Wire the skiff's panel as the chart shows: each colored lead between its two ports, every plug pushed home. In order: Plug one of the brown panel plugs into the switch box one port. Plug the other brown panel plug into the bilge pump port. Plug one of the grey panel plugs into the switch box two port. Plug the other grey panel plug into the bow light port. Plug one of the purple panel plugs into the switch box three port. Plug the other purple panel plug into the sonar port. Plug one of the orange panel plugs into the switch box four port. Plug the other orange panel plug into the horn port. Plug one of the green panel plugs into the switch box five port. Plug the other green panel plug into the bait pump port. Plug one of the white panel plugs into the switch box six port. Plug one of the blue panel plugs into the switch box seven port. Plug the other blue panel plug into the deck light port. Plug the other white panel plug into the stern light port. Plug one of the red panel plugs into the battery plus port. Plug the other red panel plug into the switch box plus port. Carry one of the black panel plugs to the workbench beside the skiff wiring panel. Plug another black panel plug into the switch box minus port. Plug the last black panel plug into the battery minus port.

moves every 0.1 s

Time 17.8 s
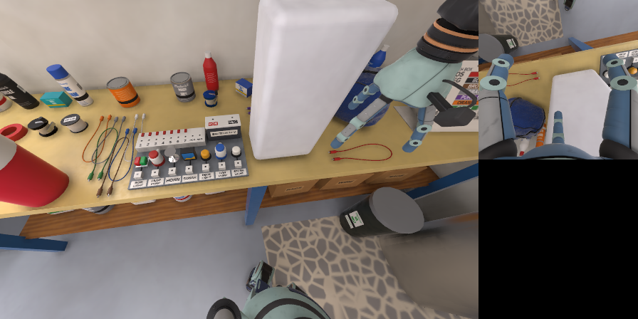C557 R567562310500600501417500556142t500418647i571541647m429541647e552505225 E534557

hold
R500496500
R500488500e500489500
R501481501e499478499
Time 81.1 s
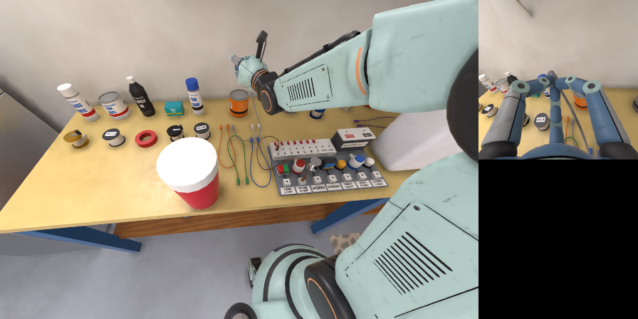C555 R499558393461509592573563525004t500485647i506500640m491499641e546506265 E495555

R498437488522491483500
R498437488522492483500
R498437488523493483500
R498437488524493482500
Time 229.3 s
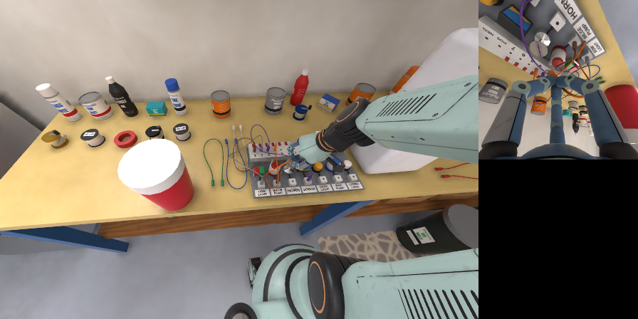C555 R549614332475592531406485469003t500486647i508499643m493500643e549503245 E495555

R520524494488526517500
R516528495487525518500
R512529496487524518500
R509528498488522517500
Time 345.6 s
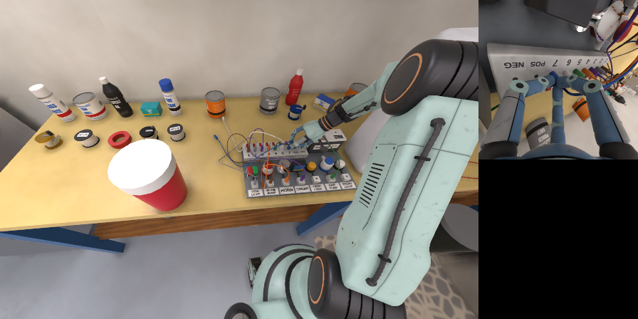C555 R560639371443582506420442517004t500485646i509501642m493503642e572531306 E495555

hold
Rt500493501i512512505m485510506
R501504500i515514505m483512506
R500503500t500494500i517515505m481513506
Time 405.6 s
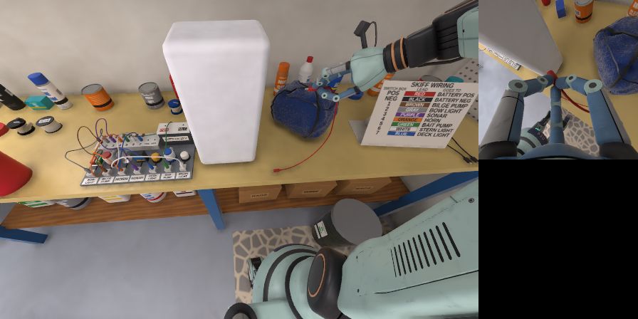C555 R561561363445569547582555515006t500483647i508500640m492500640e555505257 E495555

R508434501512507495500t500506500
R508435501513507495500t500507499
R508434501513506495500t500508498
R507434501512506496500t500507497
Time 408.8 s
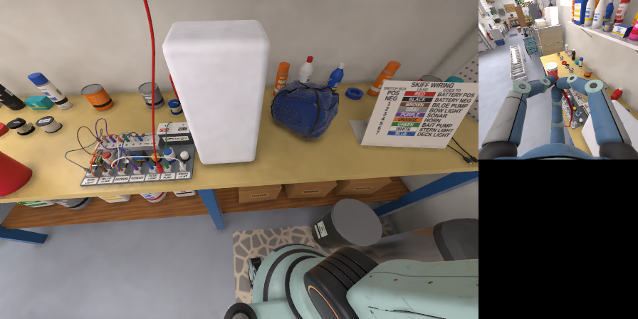C555 R471453309406522525533556576004t500486647i508502640m492501641e555504240 E495555

hold
hold
hold
B500501500
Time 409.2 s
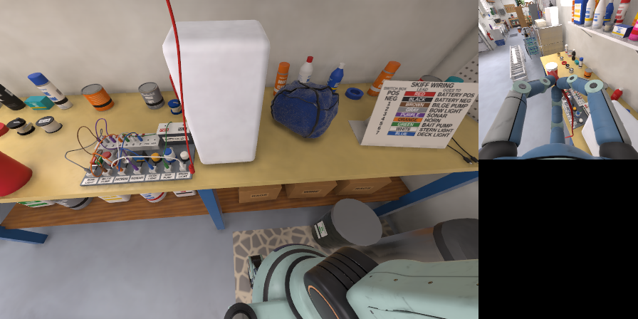C555 R471453309406522525533556577004t500486647i508502640m492501641e555504240 E495555

B501504500
B501506500
B501508500
B502510500
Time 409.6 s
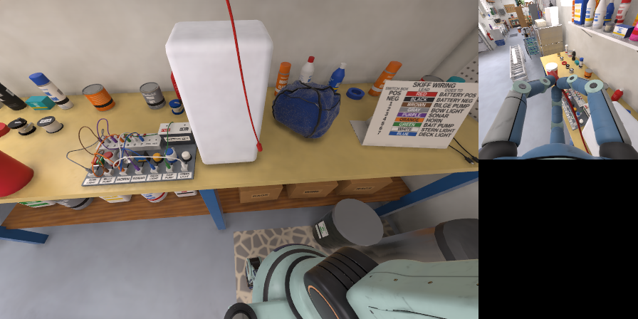C555 R471453309406522525533556576004t500486647i508502640m492501641e555503240 E495555

R500499499 B502512500
B502514500
B503516500
B503518499
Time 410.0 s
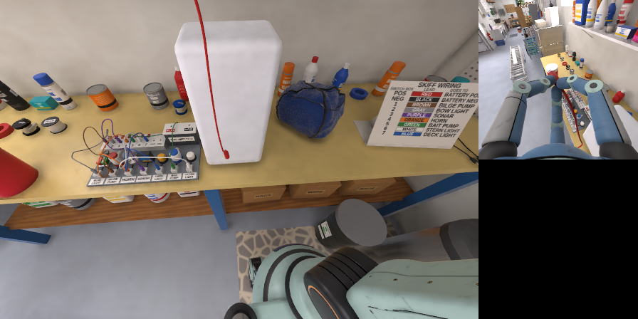C555 R471453309405522525533556577004t500486647i508502640m492501641e555504241 E495555

B504520499
B504522500
B504524500
B504526500
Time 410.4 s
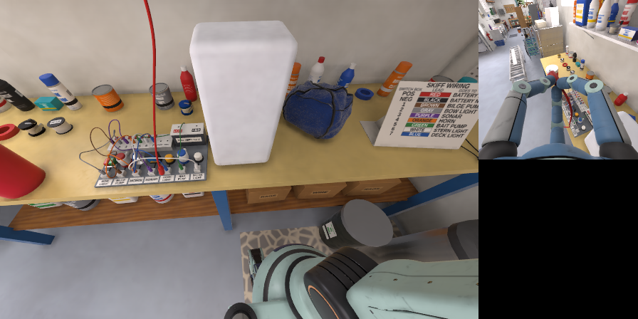C555 R471453309405522525533556577004t500486647i508502640m492501641e555504240 E495555

B505528500
B505529500
B505531499
B505532499
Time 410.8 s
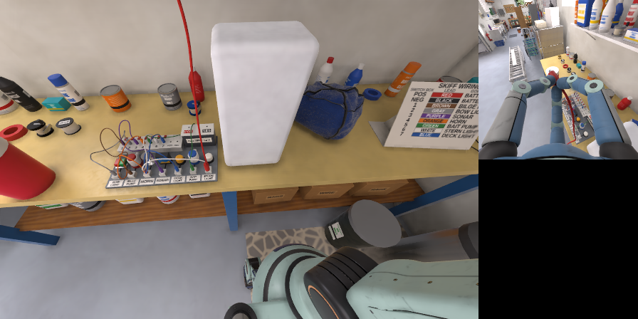C555 R471453309405522525533556577004t500486647i508502640m492501641e555503240 E495555

B506533500
B506534500
B506535500
B507537499
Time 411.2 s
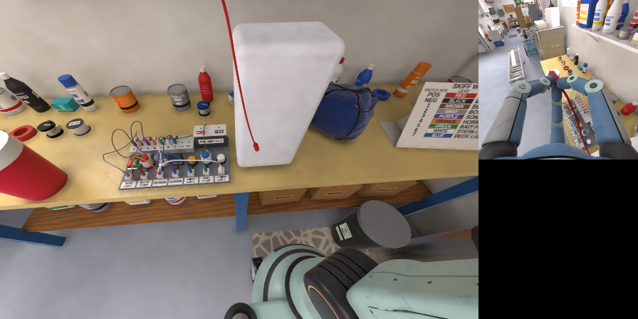C555 R471453309405522525533556577004t500486647i508502640m492501641e555504240 E495555

B507538499
B506538500
B506539500
B507540499
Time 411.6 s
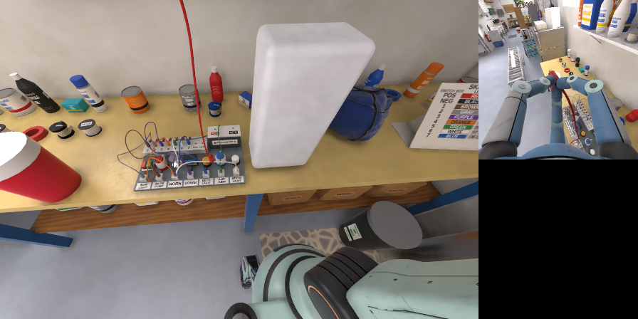C555 R471453309405522524533556577004t500486647i508502640m492501641e555504240 E495555

B507540499
B507540500
B507540500
B507540499
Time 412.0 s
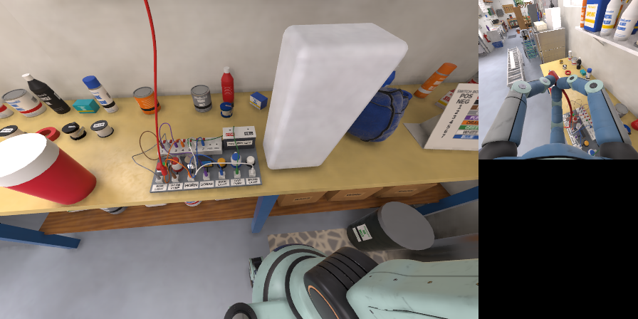C555 R471453309406522525533556577004t500486647i508502640m492501641e555503240 E495555

B507540499
B507540500
B507540500
B507540500
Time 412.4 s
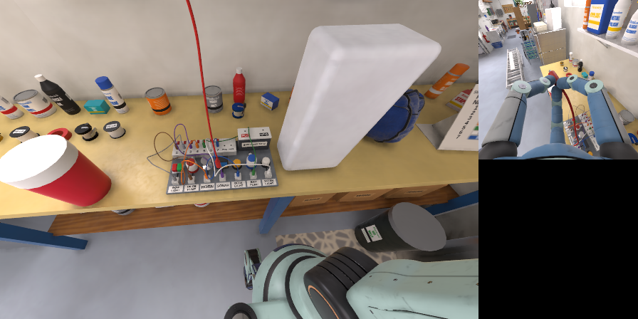C555 R471453309406522525533556577004t500486647i508502640m492501641e555503240 E495555

B507539499
B506538499
B506537500
B506536500
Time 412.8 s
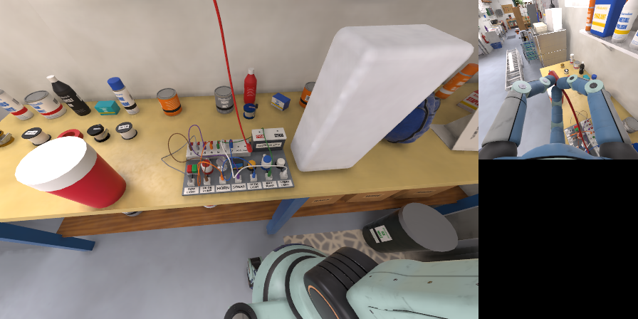C555 R471453309406522525533556577004t500486647i508502640m492501641e555503240 E495555

B506535499
B506535499
B506534500
B506532500
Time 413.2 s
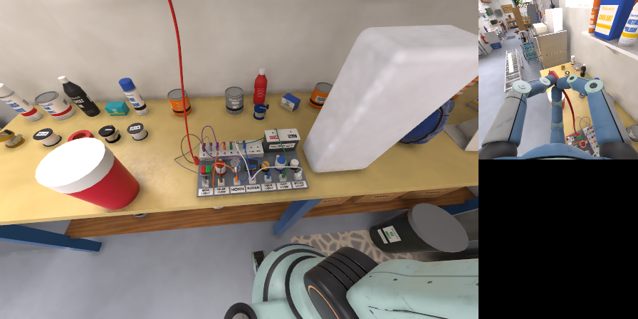C555 R471453309406522525533556577004t500486647i508502640m492501641e555503240 E495555

R501500500 B505530500
B505529500
B505527500
B504525499
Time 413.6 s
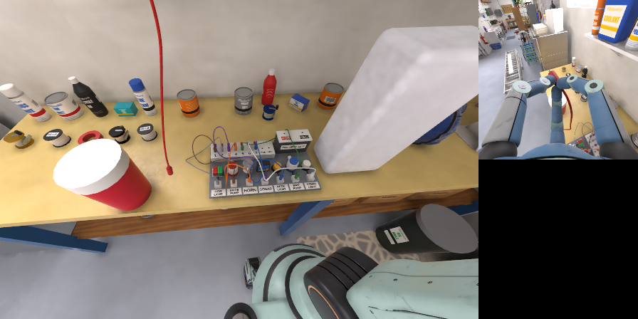C555 R471453309406522525533555577004t500486647i508502640m492501641e555503241 E495555

B504524499
B504522500
B504520500
B503518500
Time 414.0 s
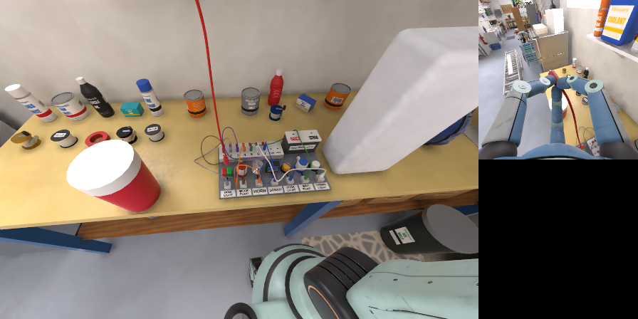C555 R471453309406522525533555577004t500486647i508502640m492501641e555503240 E495555

B503516500
B502514500
B502512500
B502510500
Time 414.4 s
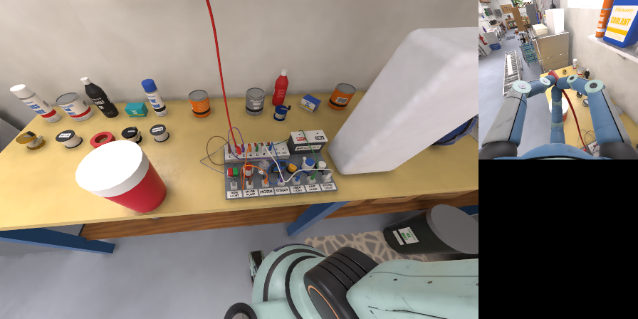C555 R471453309406522525533556577004t500486647i508502640m492501641e555503240 E495555

B501508500
B501505499
B501503500
hold
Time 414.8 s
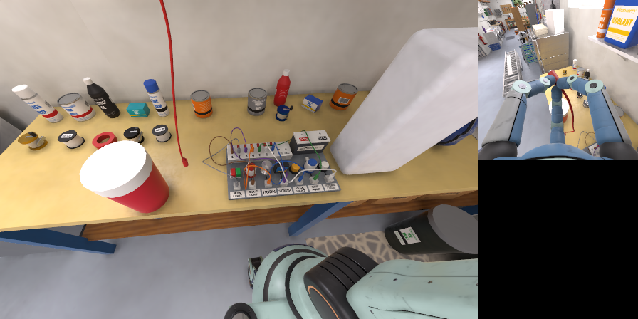C555 R471453309406522525533555577004t500486647i508502640m492501641e555503241 E495555

hold
hold
hold
hold
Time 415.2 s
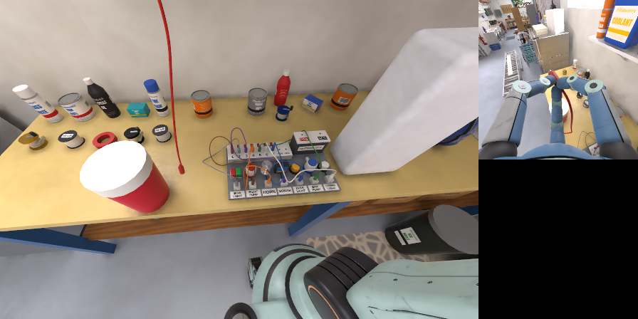C555 R471453309406522525533556577004t500486647i508502640m492501641e555504240 E495555

hold
hold
hold
hold
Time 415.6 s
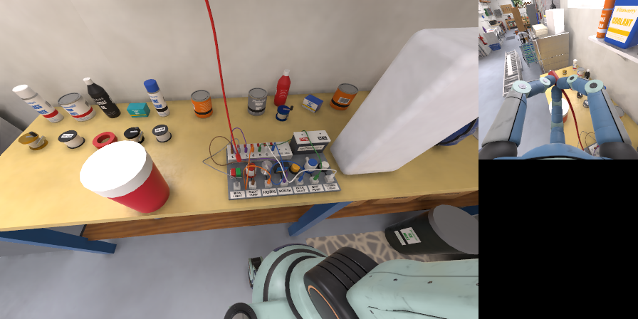C555 R471453309406522525533556577004t500486647i508502640m492501641e555504240 E495555

hold
hold
hold
hold
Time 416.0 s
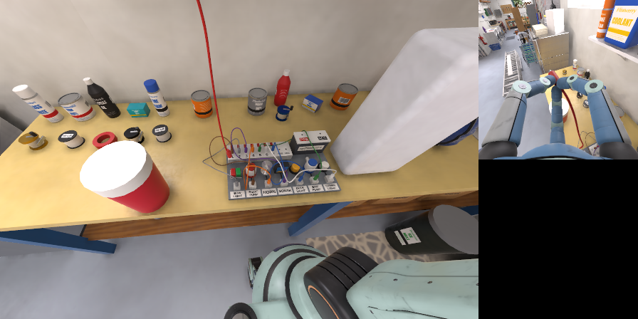C555 R471453309406522525533556577004t500486647i508502640m492501641e555504240 E495555

R500500503
R500500508500501500500
R500500515501502500500
R499500521502502500500
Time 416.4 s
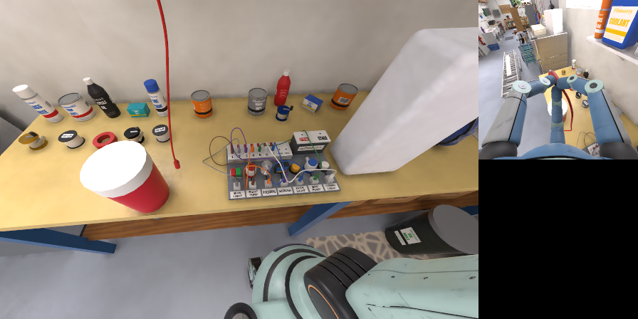C555 R471453313406522526534555576004t500486647i508502640m492501641e554503243 E495555

R499500528504503501500
R499501535506503501500
R500501540508503502500
R499500543509503502500
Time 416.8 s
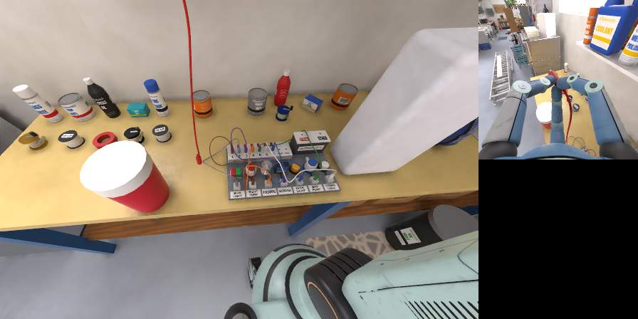C555 R471453327407518531536549579004t500486647i508502640m492501641e550504250 E495555

R499500544511503502500
R499501544512503502500
R500500544513502503500
R500500544513502503500
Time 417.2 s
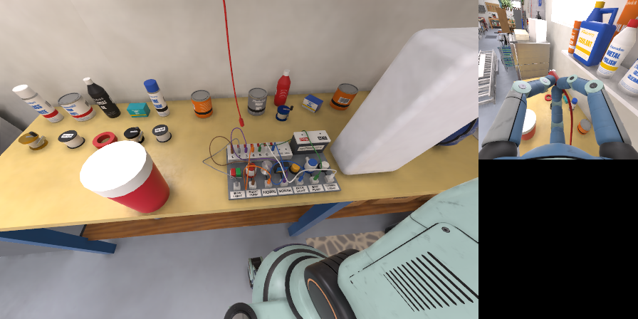C555 R471453347407509537538536586004t500486647i508502640m492501641e547506262 E495555

R499501545513503503500
R499501544514503503500
R499505542513503502500
R499510539511504501500
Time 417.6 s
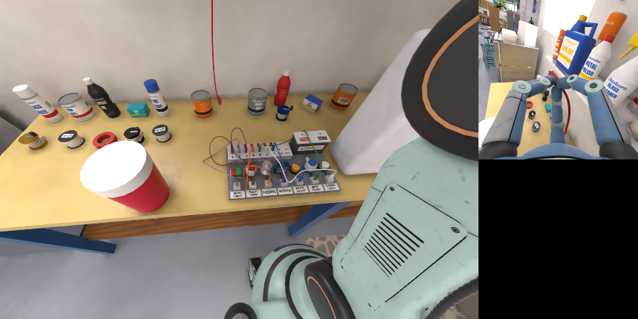C555 R470454366409499541540520590004t500486647i508502640m492501641e544509274 E495555

R499520535509504501500
R499530531507504500500
R499541526505504498500
R499550522502505497500
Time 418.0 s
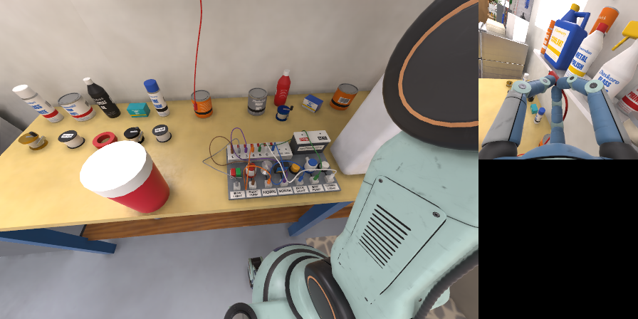C555 R470466380411495546545509589004t500486647i508502640m492501641e544510276 E495555

R498558519501505496500
R498563516500506494500
R498566516500506493500
R498565516501506492500
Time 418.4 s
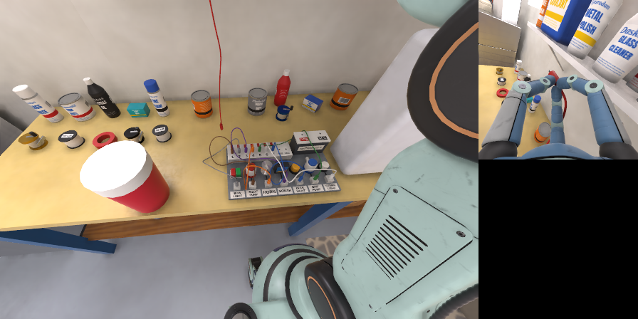C555 R469493388415501553553505585004t500486647i508502640m492501641e544508272 E495555

R498565516502506491500
R498566515502506490500
R498565515502506489500
R499565516502506488500
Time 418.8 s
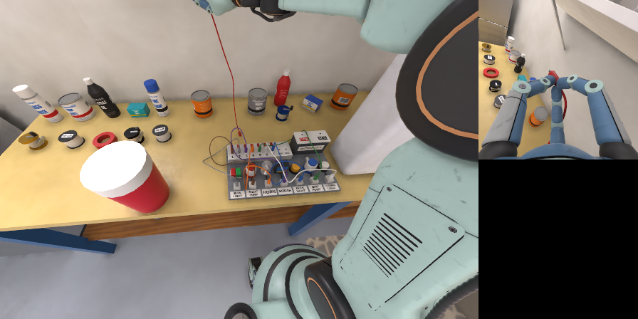C555 R469522395421510561561494579004t500486647i508502640m492501641e543509274 E495555

R502563515502506487500
R507559512503506486500
R516552506503507485500
R525545501503508485500
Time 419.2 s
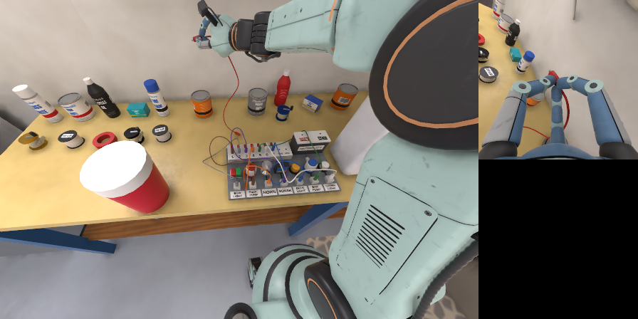C555 R472548401431522569565478573004t500486647i508502640m492501641e541511278 E495555

R536536495502510484500
R545530491501511483500
R553525487500513482500
R559521485498516482500
